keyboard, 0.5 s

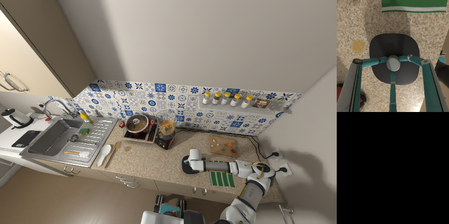R 208 1067 355, 8 99 14, -51 16 -85, 37, tips 0 -23 198, 22 13 199, -23 14 199. Base. Camera 2033, 0 73 68, 100 0 0

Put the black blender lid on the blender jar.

> a7 r123 w43 q4 x16
